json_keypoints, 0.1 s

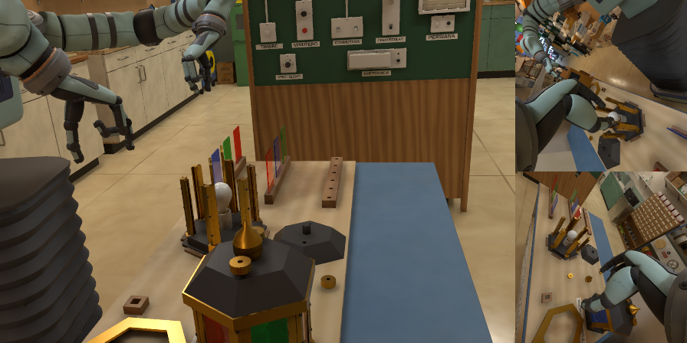R 401 -245 294, 1 0 -100, 80 60 1, 40, tips 13 3 104, 13 75 105, 5 37 62. L 470 141 298, 10 -5 -99, 49 87 0, 12, tips 12 -22 104, 13 -56 105, 5 -37 63. Base. Camera 679 -886 491, -10 93 -35, 99 7 -8
{"right": {"points": [399.7, -244.9, 414.4, 376.8, -263.4, 294.2, 424.9, -227.2, 294.6], "thumb": [12.6, 3.2, 104.3], "index": [13.0, 75.3, 105.3], "middle": [5.2, 36.7, 62.0]}, "left": {"points": [458.4, 147.7, 416.9, 478.2, 155.1, 297.7, 462.7, 127.3, 297.6], "thumb": [12.2, -22.3, 104.1], "index": [12.5, -56.4, 104.9], "middle": [5.4, -36.9, 62.6]}, "base": [0.0, 0.0, 0.000]}

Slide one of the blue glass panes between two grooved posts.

{"right": {"points": [402.6, -247.0, 412.2, 379.1, -265.2, 292.1, 427.3, -228.9, 292.3], "thumb": [12.5, 3.1, 105.0], "index": [13.0, 75.1, 105.3], "middle": [5.2, 36.7, 62.1]}, "left": {"points": [461.2, 145.3, 415.6, 480.4, 152.9, 296.4, 465.0, 125.2, 296.3], "thumb": [12.3, -22.8, 104.2], "index": [12.5, -56.1, 104.8], "middle": [5.4, -37.0, 62.8]}, "base": [-18.1, 4.0, 0.035]}
